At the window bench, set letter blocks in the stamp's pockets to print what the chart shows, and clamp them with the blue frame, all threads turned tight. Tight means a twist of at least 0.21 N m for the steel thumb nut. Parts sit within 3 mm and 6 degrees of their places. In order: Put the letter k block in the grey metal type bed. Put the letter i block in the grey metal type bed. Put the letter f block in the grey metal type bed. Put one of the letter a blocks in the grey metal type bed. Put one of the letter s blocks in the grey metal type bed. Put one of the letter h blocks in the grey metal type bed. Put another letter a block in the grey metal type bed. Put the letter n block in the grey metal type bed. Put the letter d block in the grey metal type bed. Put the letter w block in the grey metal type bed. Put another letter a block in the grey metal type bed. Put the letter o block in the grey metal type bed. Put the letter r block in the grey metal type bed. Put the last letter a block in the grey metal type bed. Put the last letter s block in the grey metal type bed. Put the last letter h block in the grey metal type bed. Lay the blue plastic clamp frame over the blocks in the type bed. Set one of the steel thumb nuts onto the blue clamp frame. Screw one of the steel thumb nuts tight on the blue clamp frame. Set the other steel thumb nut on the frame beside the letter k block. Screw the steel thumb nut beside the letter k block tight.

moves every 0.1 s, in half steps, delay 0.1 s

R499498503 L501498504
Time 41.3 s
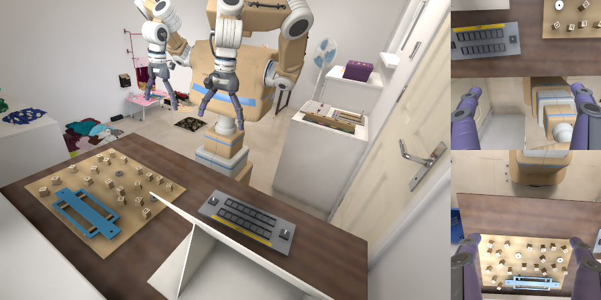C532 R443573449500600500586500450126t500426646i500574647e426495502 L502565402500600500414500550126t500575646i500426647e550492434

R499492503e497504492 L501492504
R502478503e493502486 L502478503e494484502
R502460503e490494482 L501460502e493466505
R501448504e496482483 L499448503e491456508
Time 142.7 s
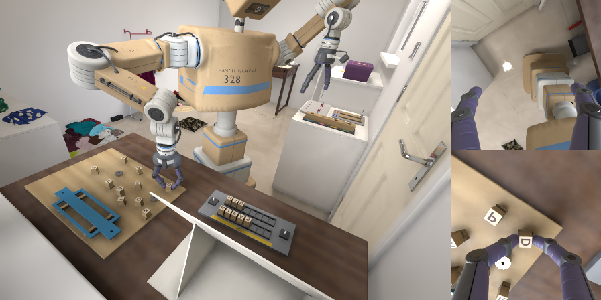C532 R462628390500600500600500497015t500484646i500515647e416532395 L596549461500600500416500446126t500575646i500426647e618472512

R502472503t500527485i500462475
R512454499500494500500t500529483i500459472
R528448495500486500500e523476484
R557460488500474500500t500528484e555478467
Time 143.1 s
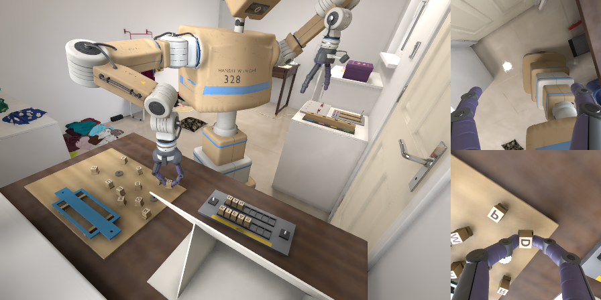C532 R462623390500600500600500499011t500486645i500513646e415530395 L596549461500600500416500446126t500575646i500426647e618472512

R585478479500462500500e587480453
R612492472500448500500e617478452
R626496468500442500500e632480456
R636496465498438501500e642486466
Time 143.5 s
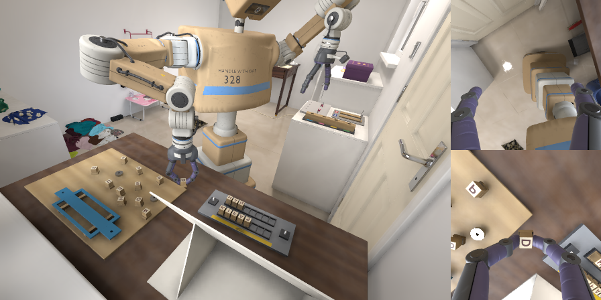C532 R482618385500600501596500530011t500486645i500513646e438524385 L596549461500600500416500446126t500575646i500426647e618472512

R634496467499438498500e637494484 Le497500499
R636494468499436498500
R633494468499438498500
R619502472499444498500
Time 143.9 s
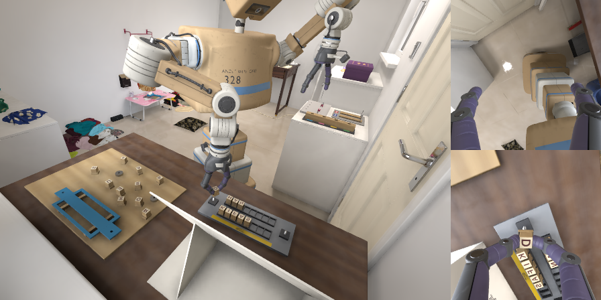C532 R507617378500600501577500564011t500486645i500513646e460523382 L596548461500600500416500446126t500575646i500426647e618472512

R601502475498452497500
R574504481496464498500
R543506488497478499500
R518504495
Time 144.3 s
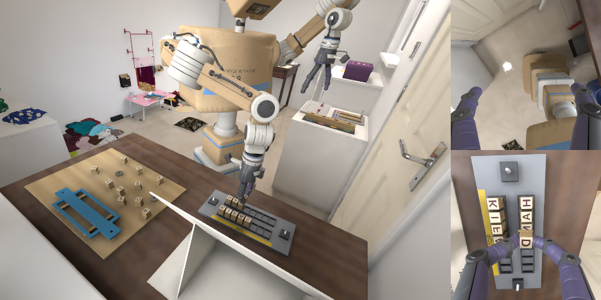C532 R528618372500600501550500586011t500486645i500513646e482524387 L596549461500600500416500446126t500575646i500426647e618472512

R503500498499498498500
hold
hold
hold
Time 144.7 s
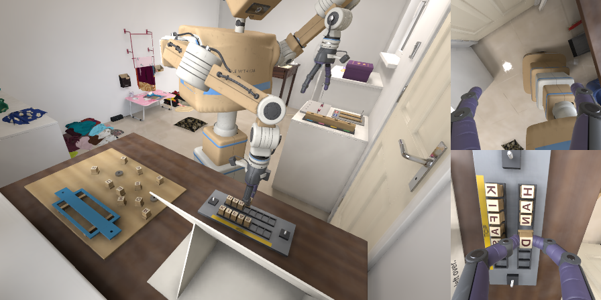C532 R531619371500600500546500589011t500486645i500513646e485525388 L596549461500600500416500446126t500575646i500426647e618472512

hold
R497498502
hold
R497498502
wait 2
R498508501503500501500
R498518501506500498500
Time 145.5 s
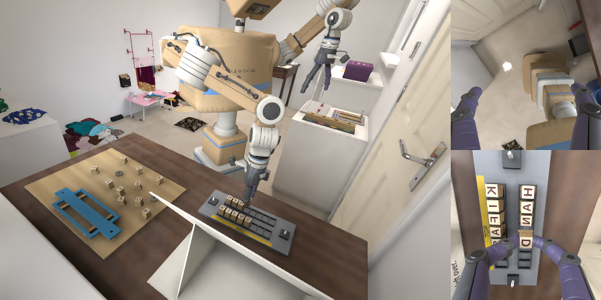C532 R530619371500600500547500589011t500486645i500513646e485526388 L596549461500600500416500446126t500575646i500426647e618472512

R498524501
R497522502
R499516503
R499510503500500500500
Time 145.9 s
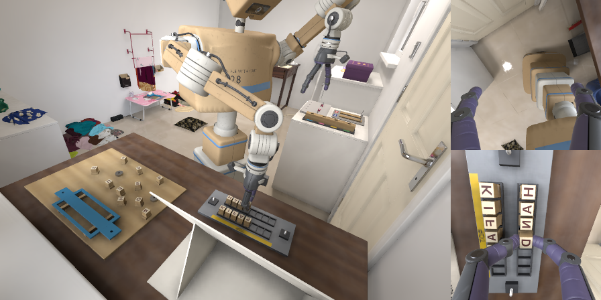C532 R530624371501600503546497589011t500486645i500513646e486529388 L596549461500600500416500446126t500575646i500426647e618472512

R497508502
R497506502
R498504501
R498504501
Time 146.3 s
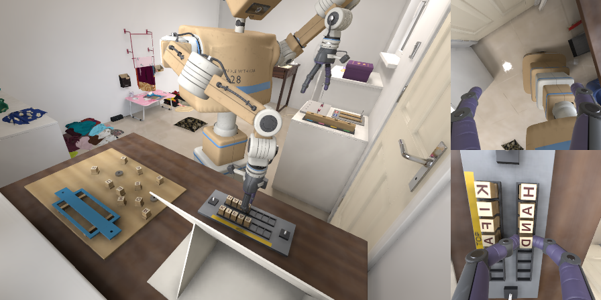C532 R530627371500600503546497589011t500486645i500513646e486530389 L596549461500600500416500446126t500575646i500426647e618472512

hold
hold
Rt500521490i500467481
R497498502500498500500t500507497i500488495
Rt500499500i500501500
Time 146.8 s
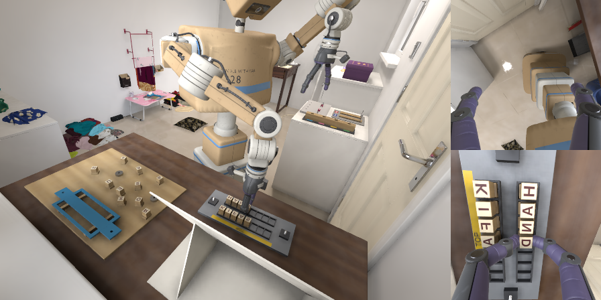C532 R530627371500600503546497589012t500485645i500514646e486531389 L596549461500600500416500446126t500575646i500426647e618472512

R497498502500500500500t500497500i500503500
Rt500496500i500504500
R499494503t500488501i500512500
R499486503497500502500
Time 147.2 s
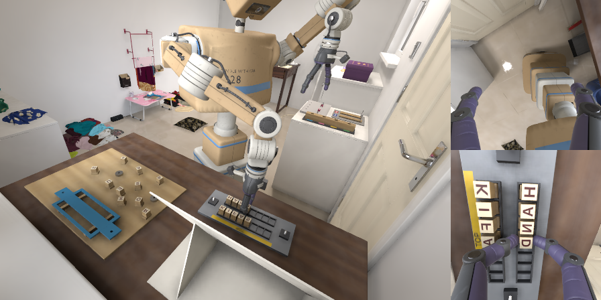C532 R530627371500600503546497589024t500479645i500520646e486531389 L596549461500600500416500446126t500575646i500426647e618472512

R497476502495498503500t500494501i500507501
R483468507496490501500
R465464509497478499500
R434472513500458500500
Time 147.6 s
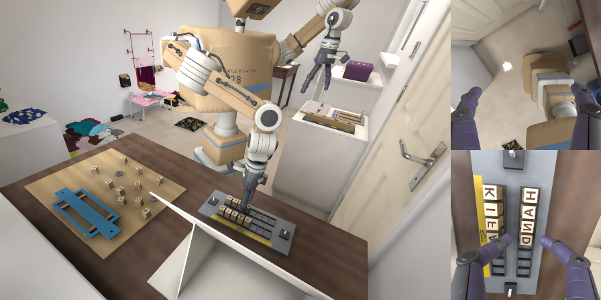C532 R527622372499600500539500592037t500473646i500527647e482526387 L596549461500600500416500446126t500575646i500426647e618472512

R410488517501438502500
R386496522501422502500t500499500
R372498525500414500500
R367498525502410499500
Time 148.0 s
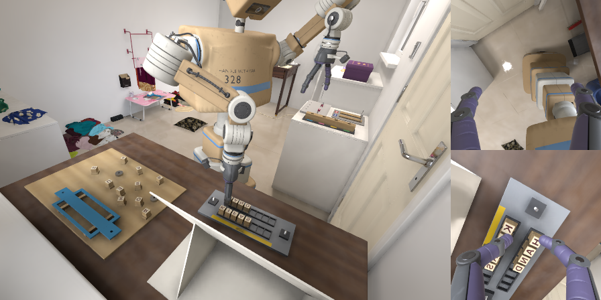C532 R509620375499600499496501600038t500473646i500527647e468522383 L596549461500600500416500446126t500575646i500426647e618472512

R367498528503408501500e370508504
R368498527501410502500e369520517
R365498526501408502500
R365496526501406502500e368516544
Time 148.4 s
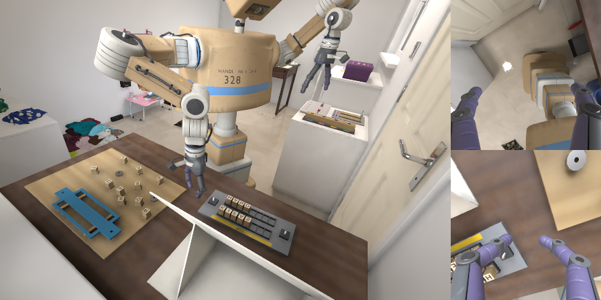C532 R481620381500600499436501577038t500472646i500527647e440522384 L596549461500600500416500446126t500575646i500426647e618472512

R370496526501408502500e374520559
R365498526501406502500
R372500525501408502500
R383500524501416502500
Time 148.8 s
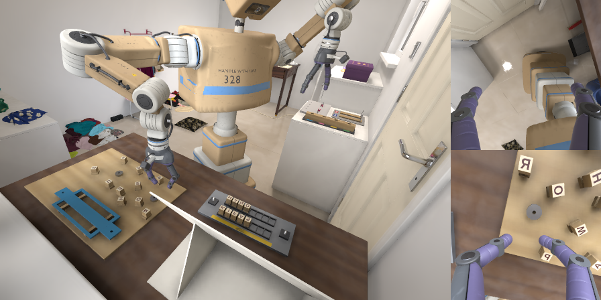C532 R451620386501600500401501514038t500472646i500527647e406527403 L596549461500600500416500446126t500575646i500426647e618472512

R404500522500430500500
R431502516498450501500
R453504510499468503500e475506531
R481502504499484503500e493494507
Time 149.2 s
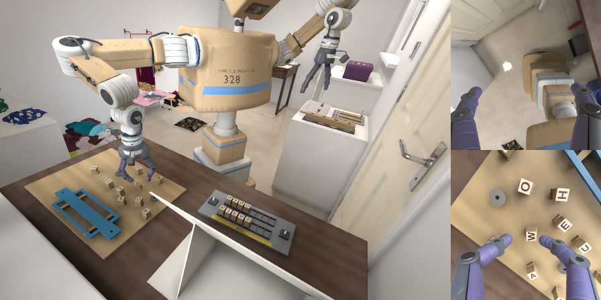C532 R436621390501600500402501478038t500472646i500527647e395532415 L596549461500600500416500446126t500575646i500426647e618472512

hold
hold
R499496503
R499498503t500505500i500494500
R499506503
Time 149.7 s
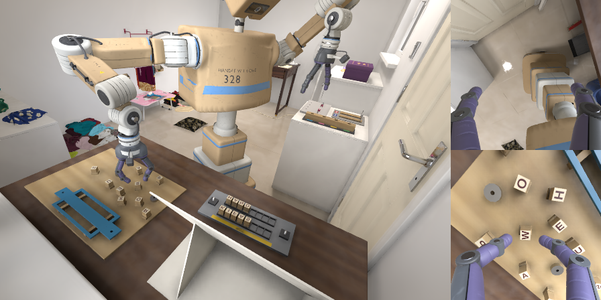C532 R434622390500600500404500473038t500472646i500527647e394531417 L596549461500600500416500446126t500575646i500426647e618472512

R501516504t500505500i500494500
R502522503t500505500i500494500
R501524502t500505500i500494500
R499518503t500505500i500494500
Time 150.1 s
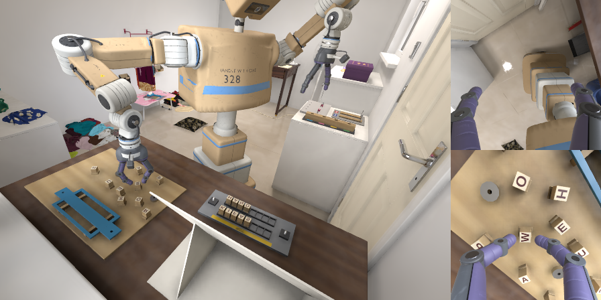C532 R434626390500600500404500473023t500479646i500519647e395531415 L596549461500600500416500446126t500575646i500426647e618472512

R499508503t500505500i500494500
Rt500505500i500494500
Rt500505498i500491496
Rt500517492i500474486
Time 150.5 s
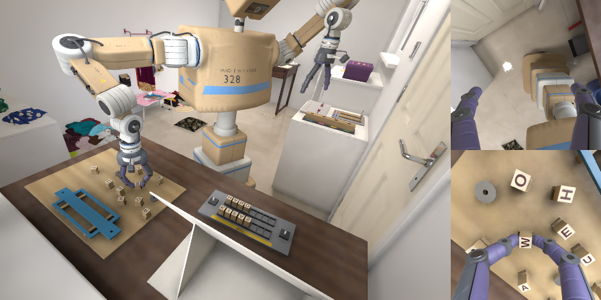C532 R434628390500600500404500473014t500484647i500515648e396531415 L596549461500600500416500446126t500575646i500426647e618472512

Rt500527485i500461474
R501486502t500530482i500458471
R502474503t500530483
R508458502500504500500
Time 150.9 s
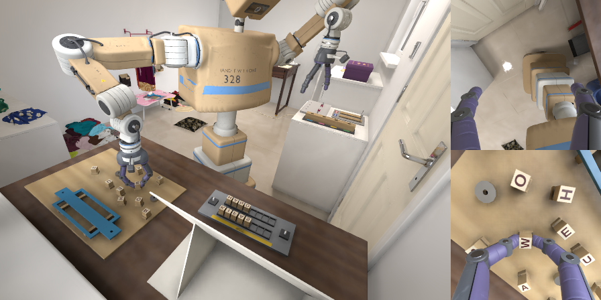C532 R434626390500600500404500474011t500485645i500513646e395531416 L596549461500600500416500446126t500575646i500426647e618472512

R521450498500512500500i500458471
R544458494500530500500
R570474489501546502500
R597488482501564502500
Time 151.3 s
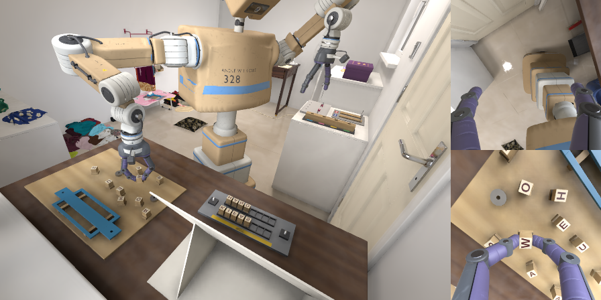C532 R441618389500600500401500488011t500486645i500513646e399529410 L596549461500600500416500446126t500575646i500426647e618472512

R615494477500576500500
R622496477500580500500e607482412
R625496481500584500500e620482423
R626496479499586498500
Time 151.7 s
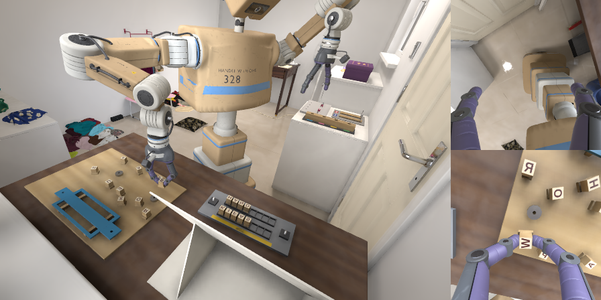C532 R464618383499600500408499539011t500486645i500513646e421526391 L596549461500600500416500446126t500575646i500426647e618472512

R628496478499586498500
R628496478499586498500
R625496478499584498500e625496473
R627496477499586498500e628494485
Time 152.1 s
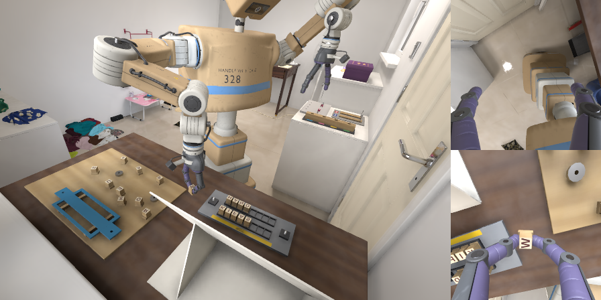C532 R487618379499600500441499581011t500486645i500513646e440526384 L596549461500600500416500446126t500575646i500426647e618472512

R625496478497584499500e629500497
R628496478497584499500e633498511
R622498477499582498500e628504522
R612498477499576498500e622512530
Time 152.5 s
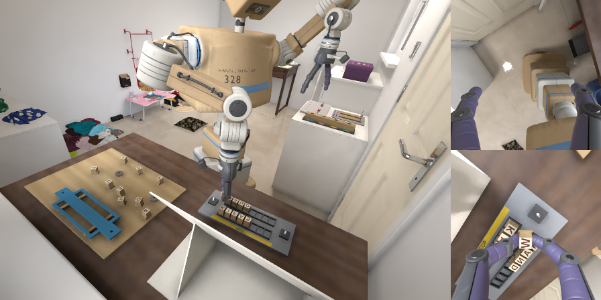C532 R513618374499600501497499600011t500486645i500513646e466525383 L596549461500600500416500446126t500575646i500426647e618472512

R591502484499562498500e603522534
R563504489497544499500e577522532
R537504494497526499500
R513504498497512499500
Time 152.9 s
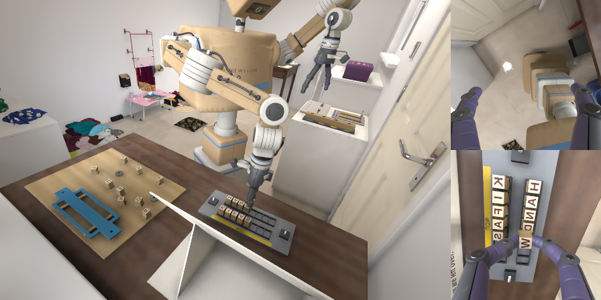C532 R533618369500600501541499591011t500486645i500513646e488528389 L596549461500600500416500446126t500575646i500426647e618472512

R503500501
hold
hold
R496508501503500498500
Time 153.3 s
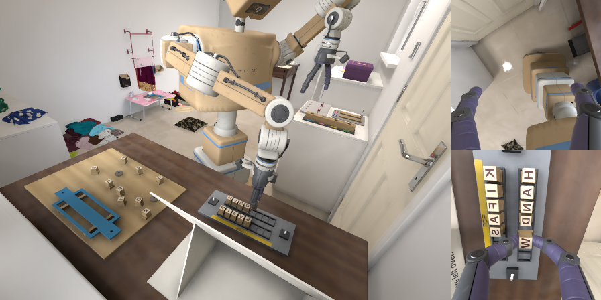C532 R535619369500600500546500589011t500486645i500513646e491529391 L596549461500600500416500446126t500575646i500426647e618472512

R496518501505500497500
R497524502
R497520502
R499514503
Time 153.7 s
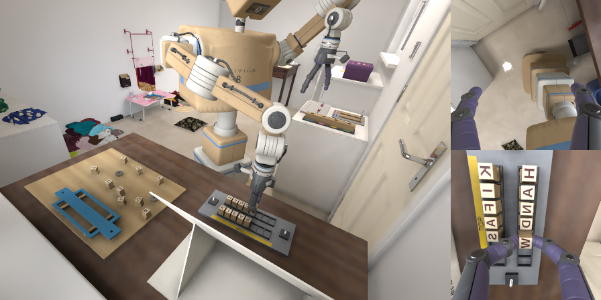C532 R535624369501600502546498589011t500486645i500513646e491532391 L596549461500600500416500446126t500575646i500426647e618472512

R499510503
R498508504
R497506502
R497504502
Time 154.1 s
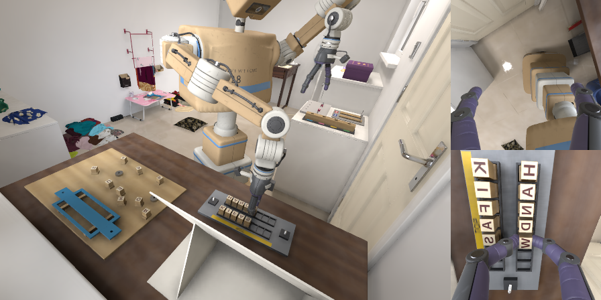C532 R535626369501600502546498589011t500486645i500513646e491534392 L596549461500600500416500446126t500575646i500426647e618472512

R497504502
hold
hold
hold
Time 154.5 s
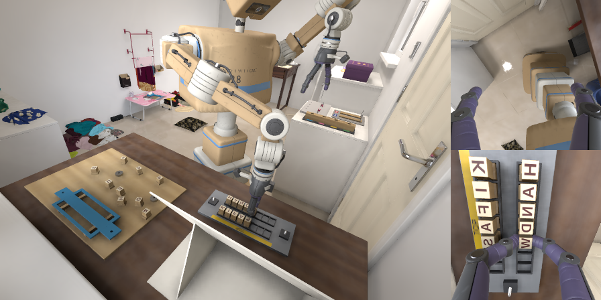C532 R535627369501600502546498589012t500485645i500513646e492534392 L596549461500600500416500446126t500575646i500426647e618472512

Rt500515493i500476488
Rt500499500i500499500
Rt500498500i500502500
Rt500496500i500504500
Rt500490500i500511500
R498494504t500488500i500514499
R498486504498500501500t500493501i500509500
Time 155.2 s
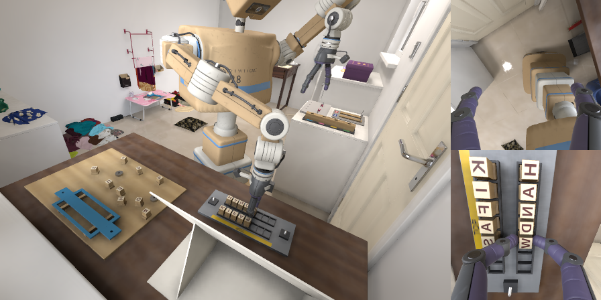C532 R535627369501600502546498589028t500477645i500521647e491534392 L596549461500600500416500446126t500575646i500426647e618472512

R495476503496500501500
R482468505
R461464507498498501500
R430472511500494500500e430472465
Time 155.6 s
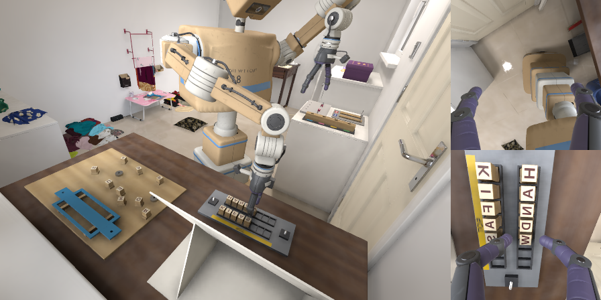C532 R534623369501600500546500589039t500472646i500528647e489532390 L596549461500600500416500446126t500575646i500426647e618472512

R402486516501492502500e405470468
R378496523501492502500
R368498527501492502500
R365498529503490501500
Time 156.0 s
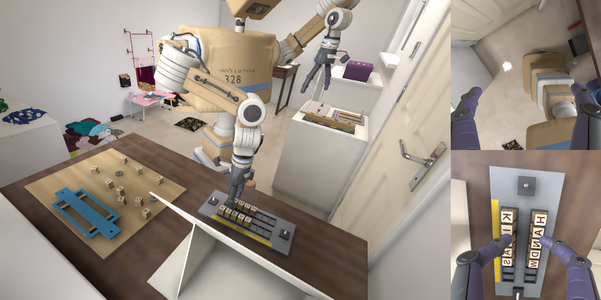C532 R516620372500600499542501591039t500472646i500528647e469526383 L596549461500600500416500446126t500575646i500426647e618472512

R362498531503490501500
R366498533503490501500
R366498538501490502500
R366498541501490502500
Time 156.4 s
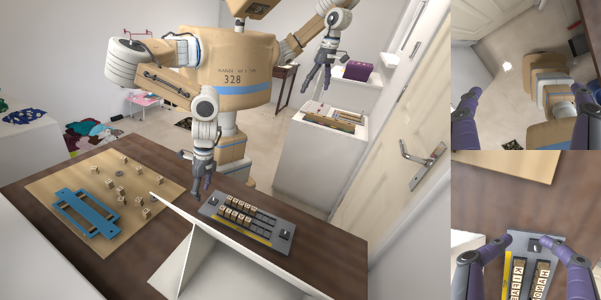C532 R485620379501600500535500594039t500472646i500528647e434526386 L596549461500600500416500446126t500575646i500426647e618472512

R369498543501490502500
R373498548501490502500
R372498553501490502500
R377498557501490502500
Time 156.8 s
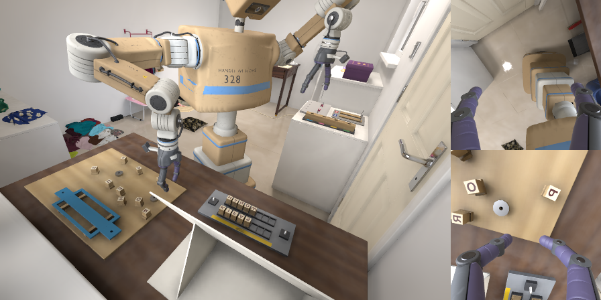C532 R461620387500600500529500596039t500472646i500528647e414527396 L596549461500600500416500446126t500575646i500426647e618472512

R377498564501490502500
R383498570500490500500
R386498575500490500500e425492638
R388498584501490502500e444464645
